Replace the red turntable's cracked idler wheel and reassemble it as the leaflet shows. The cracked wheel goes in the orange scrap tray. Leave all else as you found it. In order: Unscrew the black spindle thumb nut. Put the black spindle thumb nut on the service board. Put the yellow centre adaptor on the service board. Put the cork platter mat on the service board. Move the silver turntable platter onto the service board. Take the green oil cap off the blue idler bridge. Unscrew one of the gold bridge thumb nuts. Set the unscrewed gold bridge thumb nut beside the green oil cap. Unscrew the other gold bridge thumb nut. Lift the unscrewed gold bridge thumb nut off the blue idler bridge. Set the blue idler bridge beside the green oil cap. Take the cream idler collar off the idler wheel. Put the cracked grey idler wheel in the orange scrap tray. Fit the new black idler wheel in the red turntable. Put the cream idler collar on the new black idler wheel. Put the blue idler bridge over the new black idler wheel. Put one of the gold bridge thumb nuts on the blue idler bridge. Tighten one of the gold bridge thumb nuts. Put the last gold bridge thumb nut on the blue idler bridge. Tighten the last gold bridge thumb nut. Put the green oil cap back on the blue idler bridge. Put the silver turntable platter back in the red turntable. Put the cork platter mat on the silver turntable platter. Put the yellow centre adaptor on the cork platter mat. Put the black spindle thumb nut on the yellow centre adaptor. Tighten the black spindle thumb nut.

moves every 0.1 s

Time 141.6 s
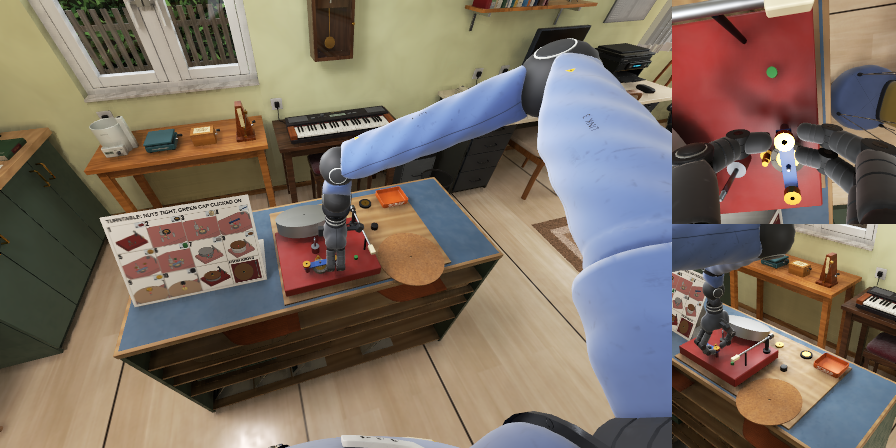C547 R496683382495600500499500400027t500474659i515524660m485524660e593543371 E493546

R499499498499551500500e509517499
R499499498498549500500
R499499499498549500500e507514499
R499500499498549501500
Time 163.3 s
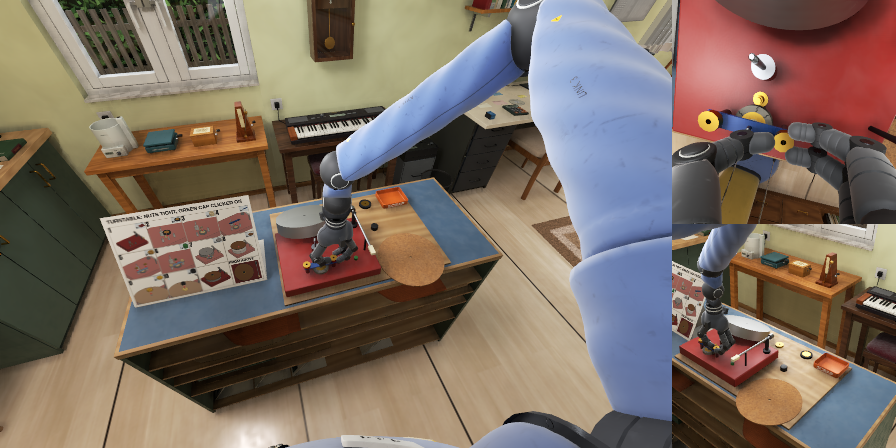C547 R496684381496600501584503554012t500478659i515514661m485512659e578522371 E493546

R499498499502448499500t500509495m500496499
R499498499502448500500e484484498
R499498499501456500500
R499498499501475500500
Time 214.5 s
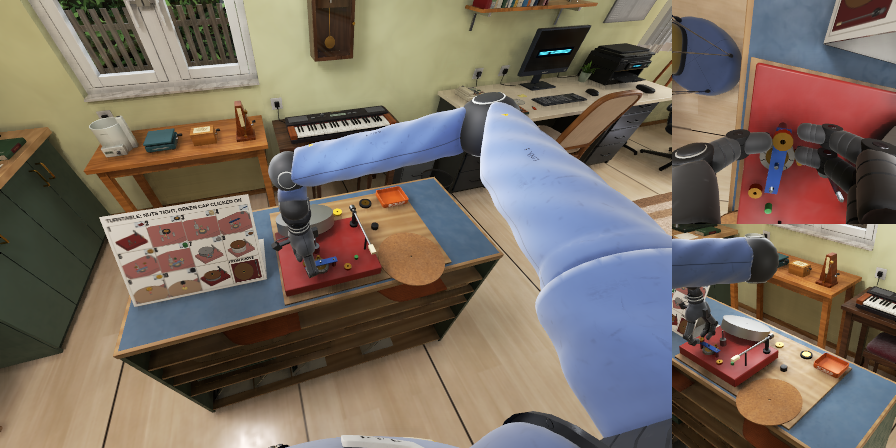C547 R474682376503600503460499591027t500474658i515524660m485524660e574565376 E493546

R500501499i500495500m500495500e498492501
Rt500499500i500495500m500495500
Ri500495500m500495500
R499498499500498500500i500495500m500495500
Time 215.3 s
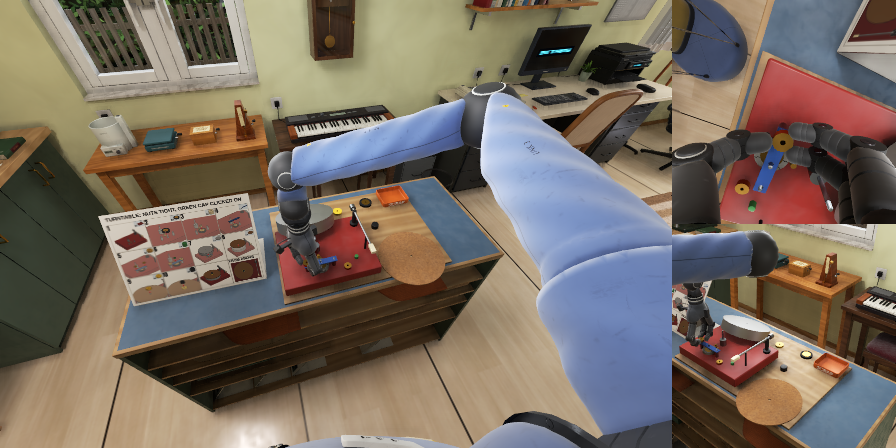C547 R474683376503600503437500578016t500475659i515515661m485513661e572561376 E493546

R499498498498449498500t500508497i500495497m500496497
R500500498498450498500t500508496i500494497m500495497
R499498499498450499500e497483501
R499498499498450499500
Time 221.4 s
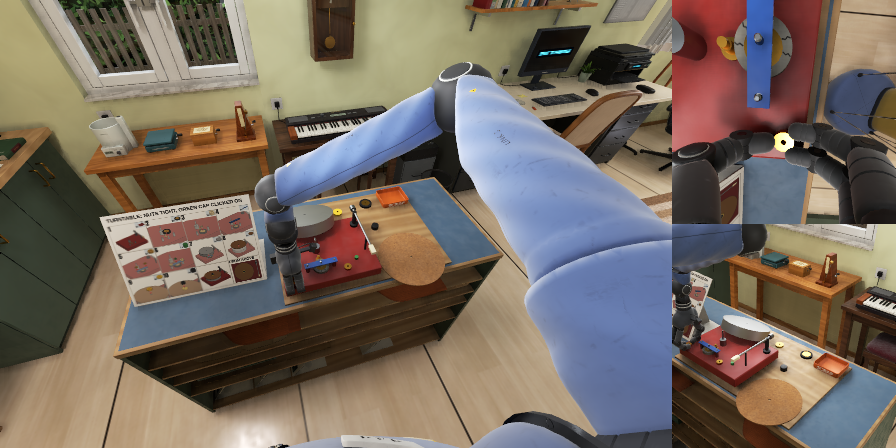C547 R464691365500600500529500404012t500478658i515514659m485512659e557552377 E493546

Rt500498500i500501500m500502500
Rt500498500i500503500m500503500
Rt500497500i500504500m500504500
Rt500493501i500510500m500512500
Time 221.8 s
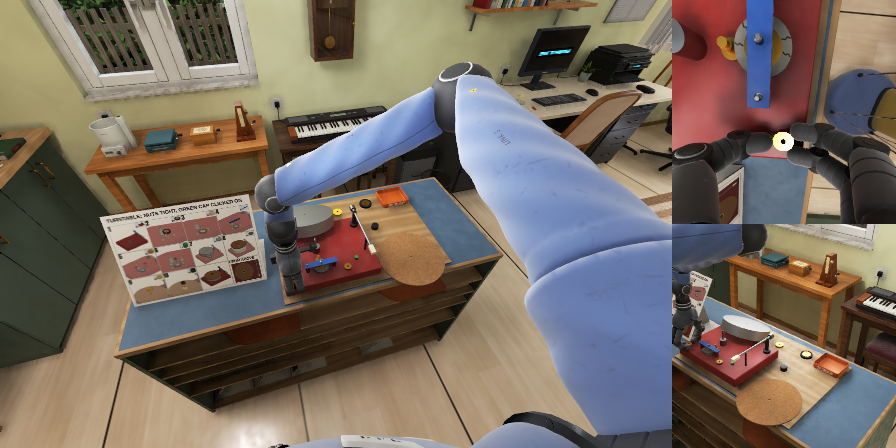C547 R464691365500600500529500404018t500475658i515517660m485515659e557552377 E493546

Rt500495500i500510500m500511500
Rt500499500
Rm500504501
hold
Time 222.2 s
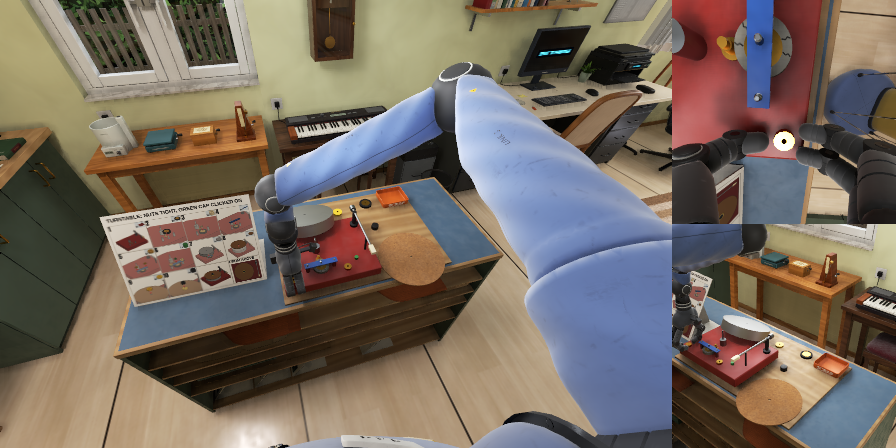C547 R464691365500600500529500404032t500472658i515526660m485526660e557552377 E493546

hold
hold
R499494499
R499487499
R502477501
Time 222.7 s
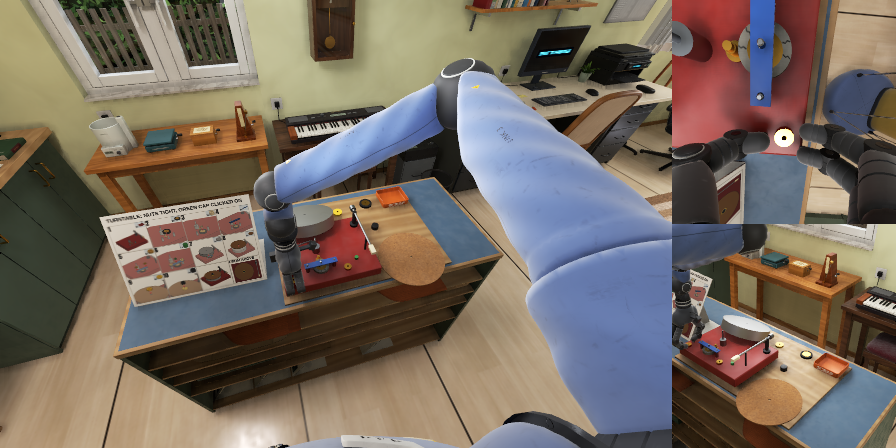C547 R464688365500600500529500404032t500472658i515527660m485526660e558551377 E493546

R507468505500501500500
R517470512e524478498
R528480520e533483497
R532491523e533490496
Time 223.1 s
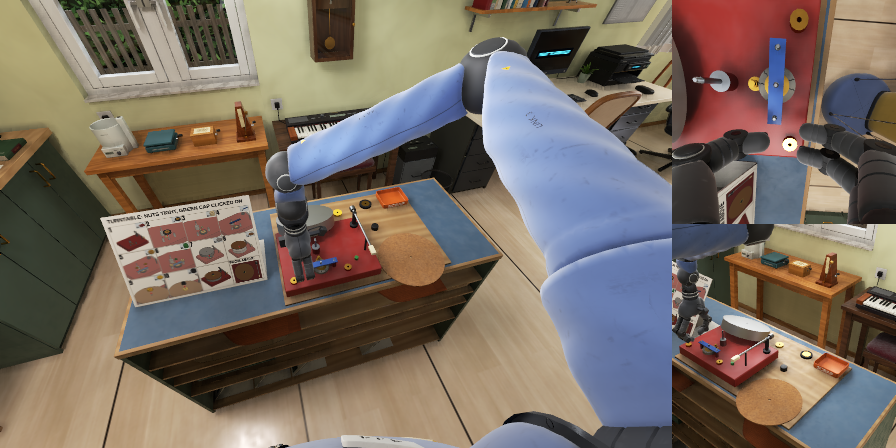C547 R471679371500600500528500404032t500472658i515527660m485526660e567543376 E493546

R529496521
R519497514
R508498506
hold
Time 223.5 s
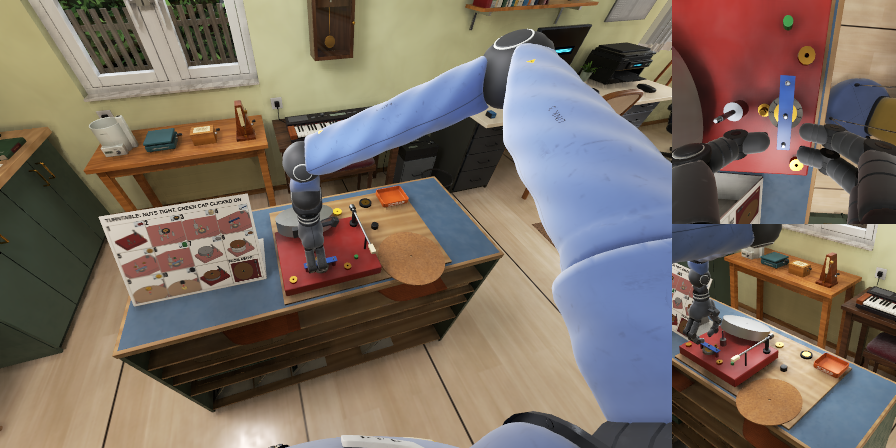C547 R480676377500600500528500404032t500472658i515527660m485526660e575540375 E493546

hold
hold
R499507499i500499500
R499515498
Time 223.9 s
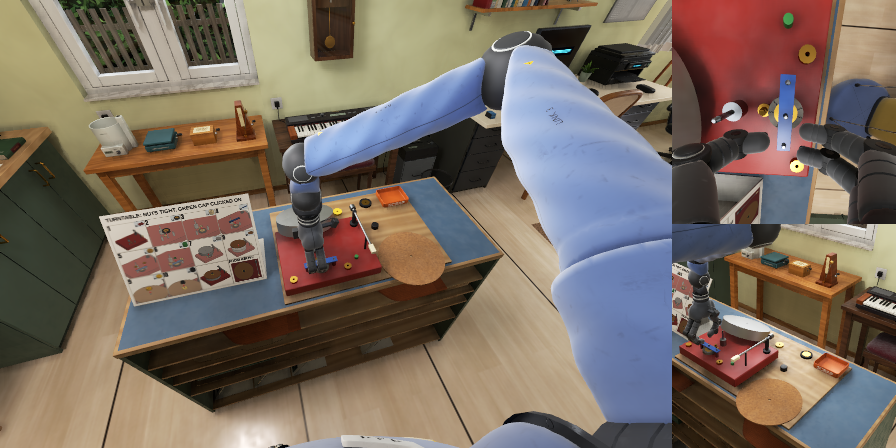C547 R480678377500600500528500404032t500472658i515526660m485526660e575541375 E493546

R499517498e495513502
R499513498e498507502
R499506499e499505500
R499503498
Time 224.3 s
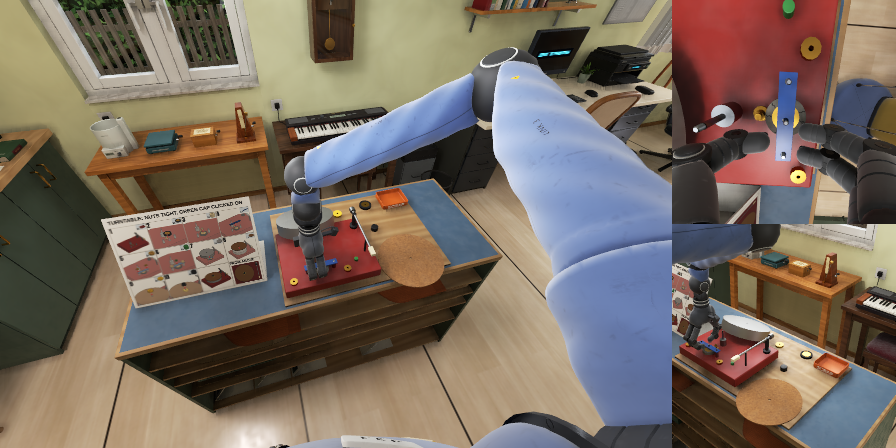C547 R480685377500600500528500404032t500472658i515526660m485526660e574545376 E493546

hold
hold
Rt500504500i500496500m500496500
Rt500505500i500495500m500495500
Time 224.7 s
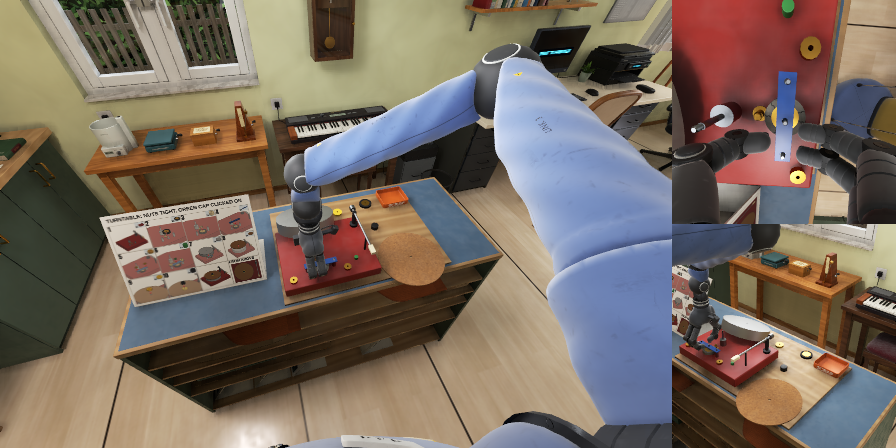C547 R479684377500600500528500404030t500473658i515525660m485526660e574545376 E493546

Ri500495500m500495500
Rt500503500i500495500m500495500
Rt500503500i500495500m500495500
Rt500503500i500495500m500495500
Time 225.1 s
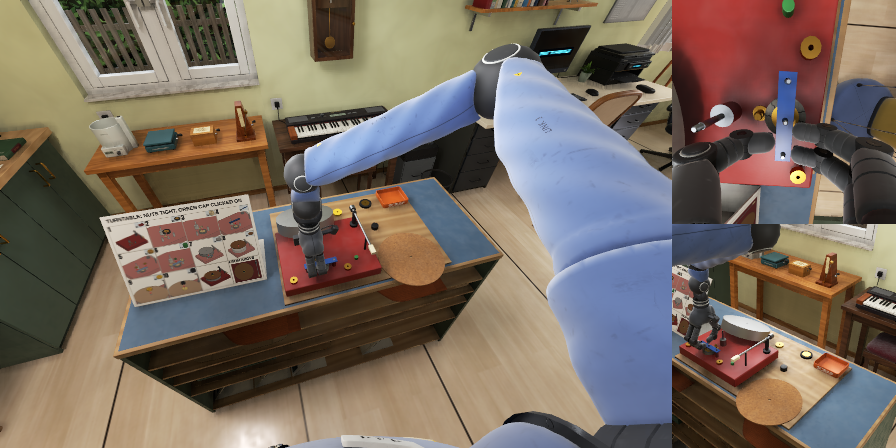C547 R479684377500600500528500404017t500478659i515518660m485519660e574545376 E493546

Rt500503500i500495500m500495500
Rt500504500i500495500m500495500
Rt500504500i500501500m500499500
Rt500500499i500499499m500499499
Rt500502498i500497498m500497498
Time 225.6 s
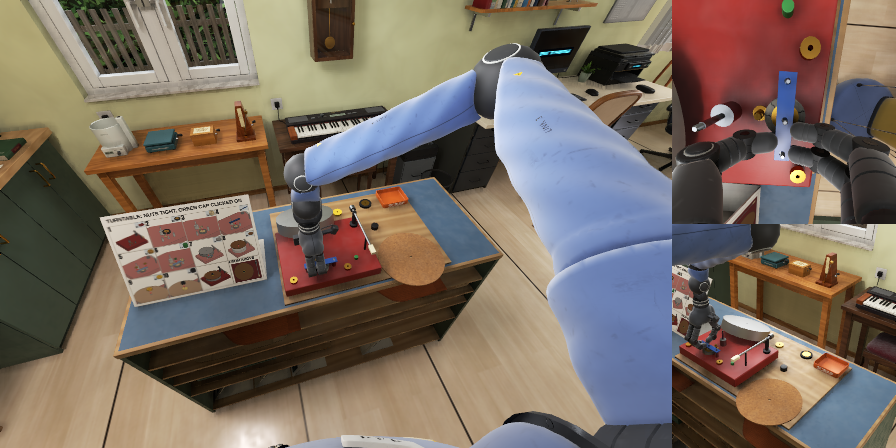C547 R479684377500600500528500404013t500481659i515516661m485516661e574545376 E493546

Rt500504497i500494497m500494497
Rt500506496i500494497m500494497
Rt500506497
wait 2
R499496499
R499491499
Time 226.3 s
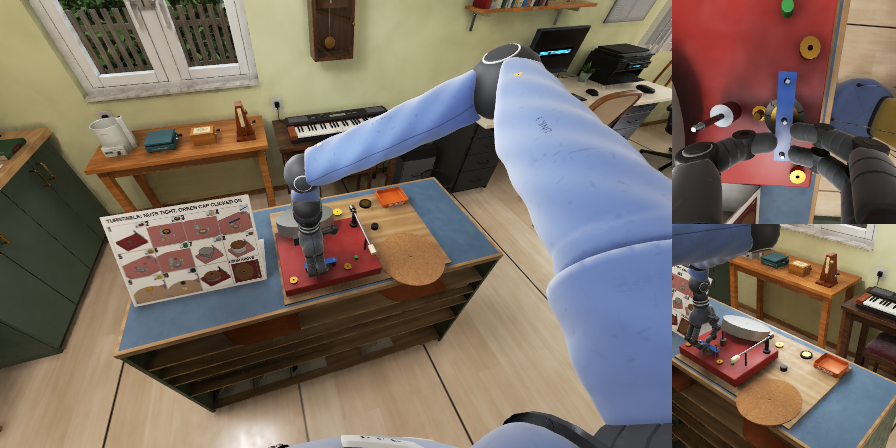C547 R480684377500600500528500404012t500481659i515516660m485516660e574545376 E493546

R499484500
R501479501
R509474509
R519474518
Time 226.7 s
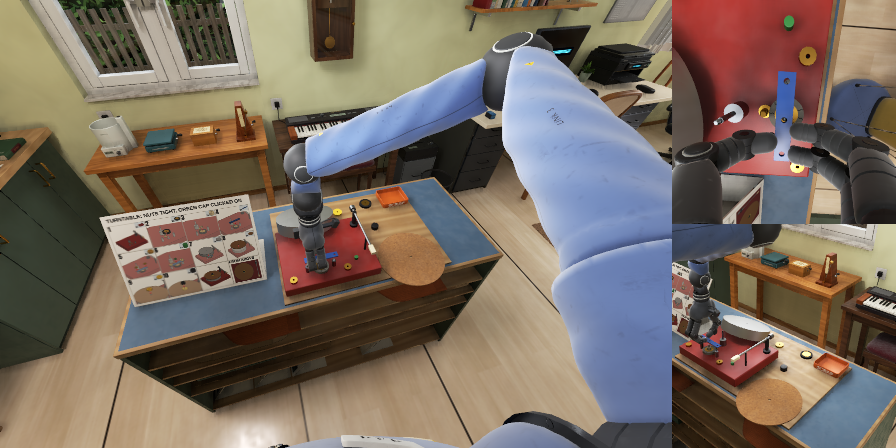C547 R481676378500600500528500404012t500481659i515516660m485516660e577540375 E493546

R530482530
R536495535e530493493
R536514534
R529528529
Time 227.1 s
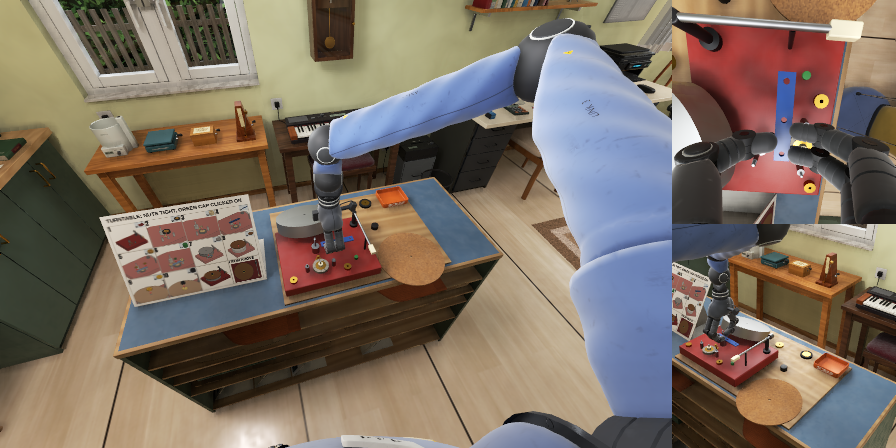C547 R493673391500600500528500404012t500481659i515516660m485515660e588537372 E493546

R518538518
R508538509
R502527502
R500514499
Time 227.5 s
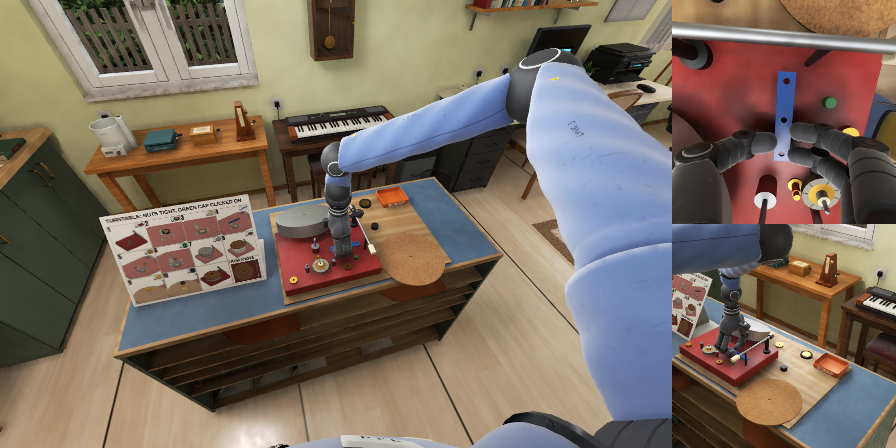C547 R500689397500600499528499404012t500481659i515516660m485515660e589547372 E493546

R500504498
hold
hold
hold
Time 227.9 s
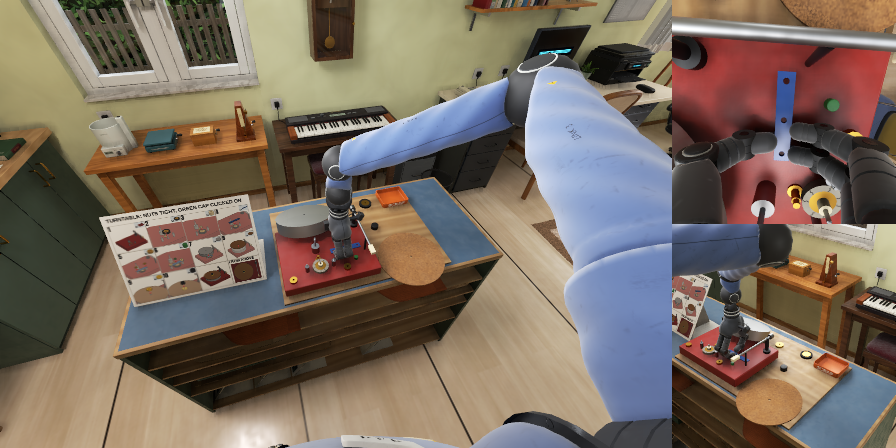C547 R500691397500600500528500404012t500480659i515516660m485515660e590548373 E493546

Rt500503498i500497499m500497499
Rt500500501i500499500m500499500
Rt500498500i500502500m500502500
R499499499t500497500i500503500m500503500
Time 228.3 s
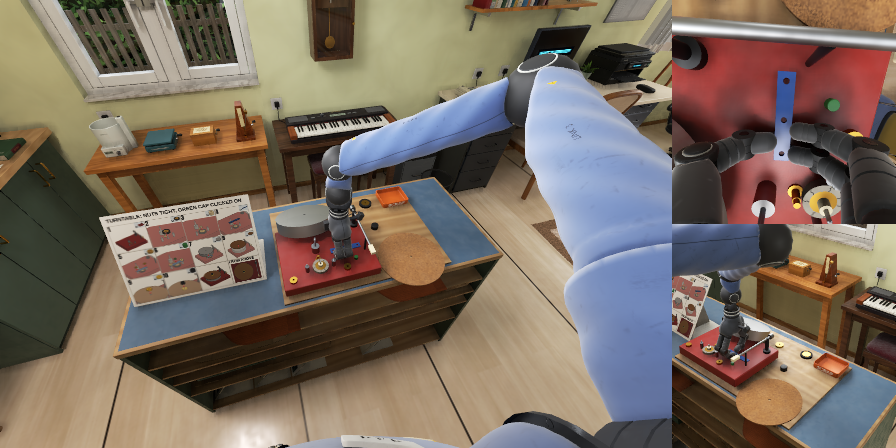C547 R500691398500600500528500404014t500479659i515516660m485516660e590548372 E493546

Rt500495500i500505500m500506500
Rt500493500i500509500m500509500
hold
Rm500505500
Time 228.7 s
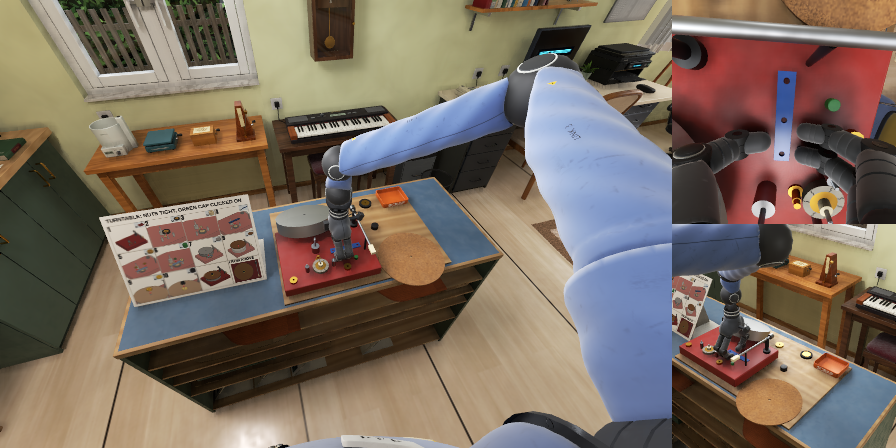C547 R500691398500600500528500404029t500473659i515525660m485525660e590548372 E493546

hold
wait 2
Rt500501500
R499494499
R498486498e501491499
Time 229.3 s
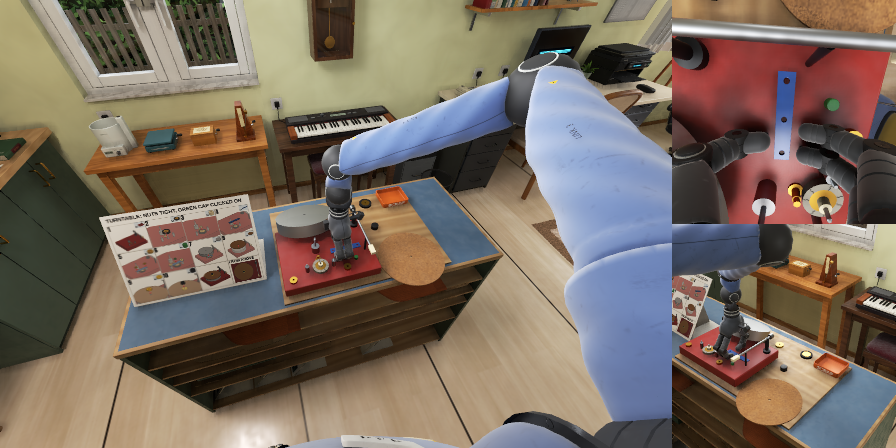C547 R500689397500600500528500404031t500473659i515526660m485526660e590548372 E493546

R496474496500497500500e499483499
R493462491500493500500e500475498
R486458484500489500500
R478469472499485499500
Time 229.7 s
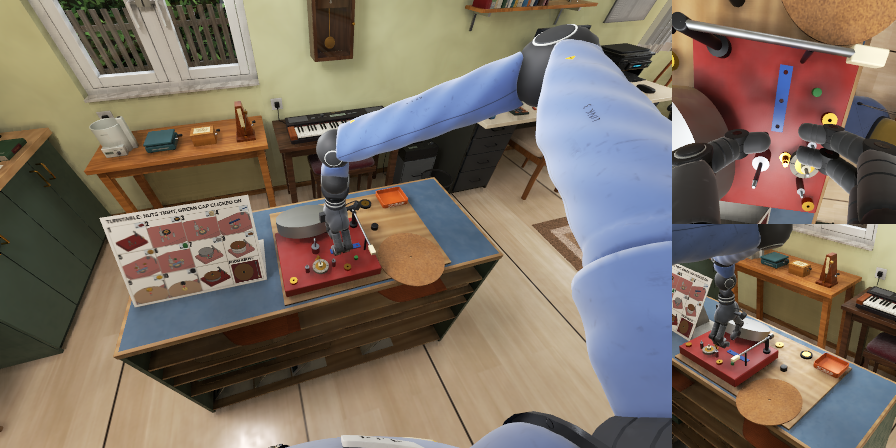C547 R496676393500600500539501408030t500473659i515526660m485526660e590538372 E493546

R471481466499482499500
R468493463500481500500
R473505467500482500500
R482517476499486500500e479510505
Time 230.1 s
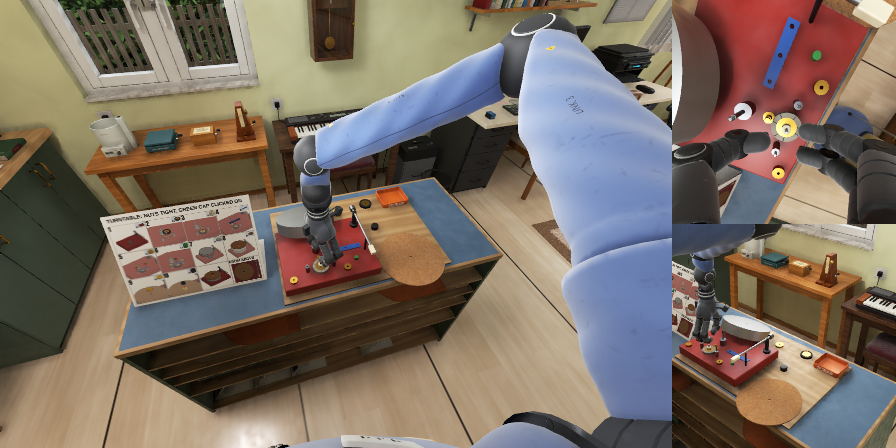C547 R485675379500600501562500422030t500473659i515526660m485526660e580535374 E493546

R491518488499491500500
R496509495
hold
hold
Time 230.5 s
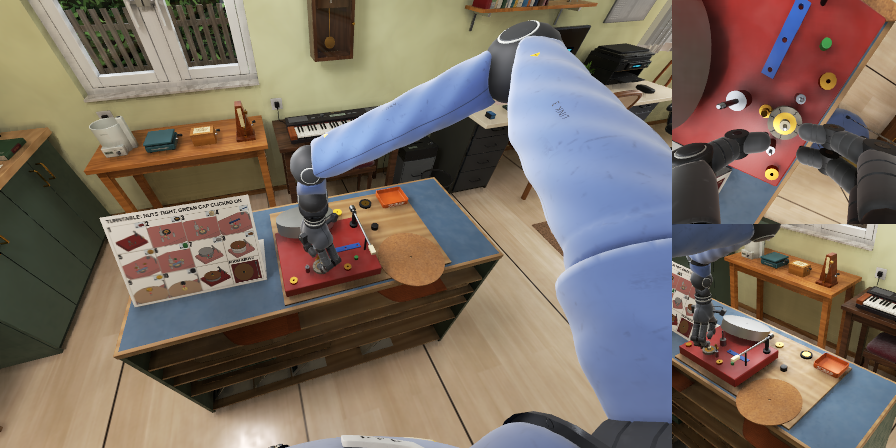C547 R484679377500600500566500425030t500473659i515526660m485526660e577537374 E493546

R499503499t500503500i500497500m500497500
R499509499t500502499i500499500m500498500
R499513499t500503500i500497500m500497500
R499513499t500502499i500499500m500498499
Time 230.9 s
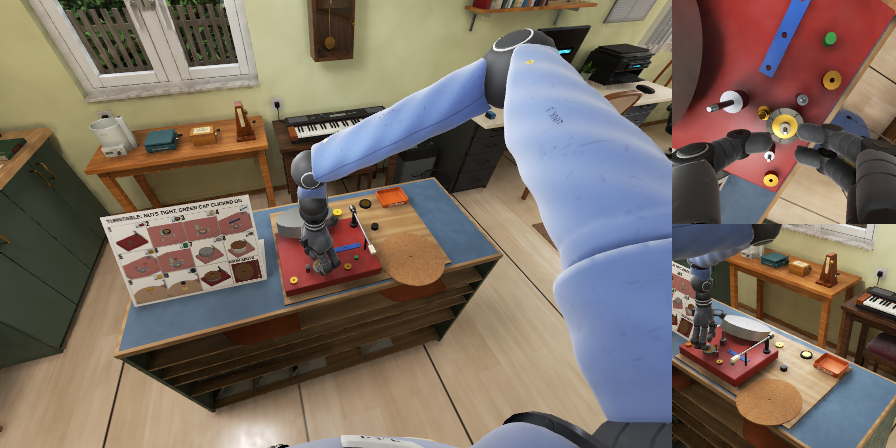C547 R484682377500600500566500425026t500475659i515524660m485524660e576540375 E493546

R500511499t500501500i500499500m500499500
R500510498t500501499i500498499m500498499
R499507498t500499500i500500501m500500501
R499504498t500499500
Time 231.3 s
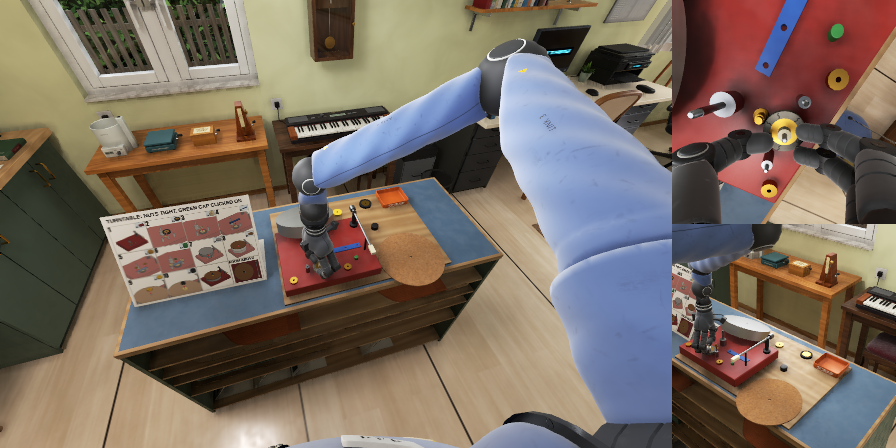C547 R484687377500600500566500425024t500476658i515523660m485522660e576543375 E493546

R499501499
Ri500499500
Rt500500501m500500499
hold
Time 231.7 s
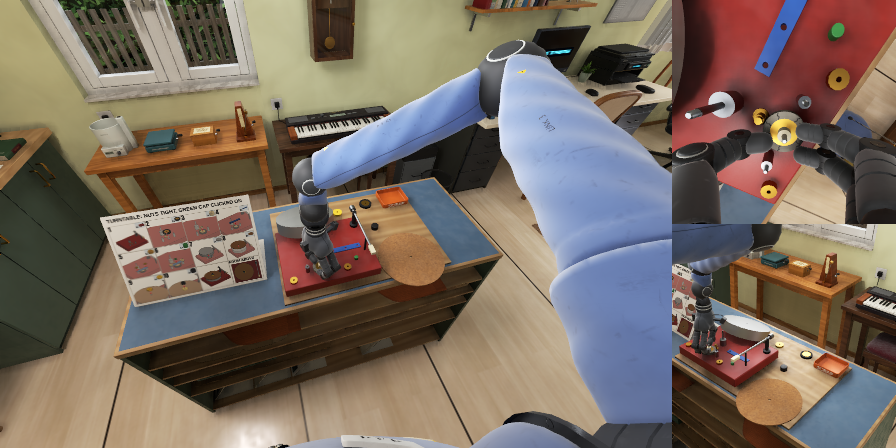C547 R484687377500600500566500425024t500475658i515523660m485522660e576544375 E493546

hold
Rt500504500i500495500m500496500
Rt500505500
Ri500495500m500496501
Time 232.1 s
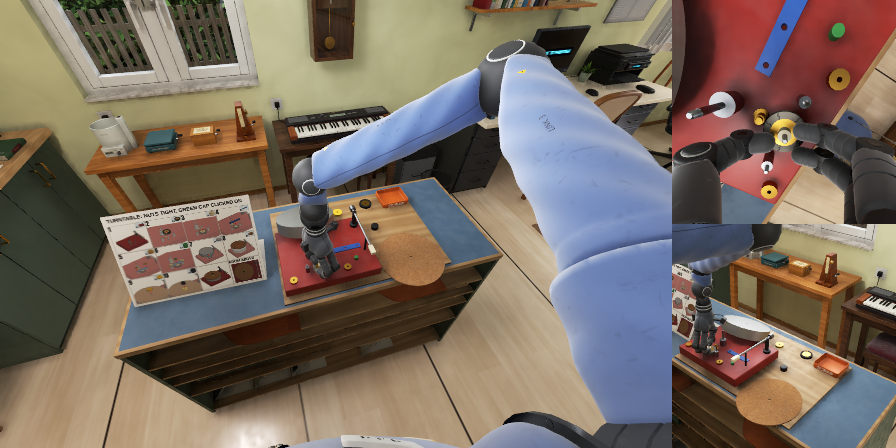C547 R484688377500600500566500425017t500479659i515519660m485519660e576544375 E493546

Rt500504500i500495500m500496501
Ri500495500m500495500
Rt500503500i500495500m500495500
R499500499t500504500i500499500m500495500
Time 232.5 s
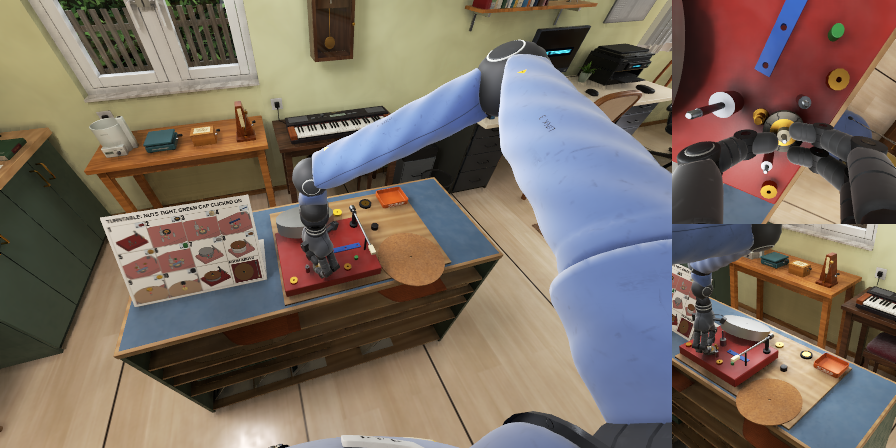C547 R484687377500600500566500425010t500482659i515515661m485514660e576544375 E493546

Rt500499500m500495500
Rm500495500
Rm500495500
Rt500502499i500499499m500500499
Rt500504499i500497499m500500499
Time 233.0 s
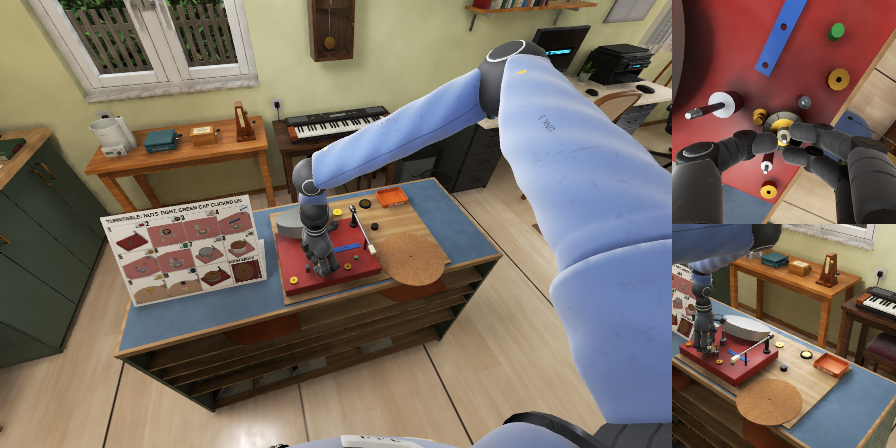C547 R484688377500600500566500425007t500482658i515515660m485509660e576544375 E493546

R499499499
Rt500503499m500499499
R499499499i500496499
hold
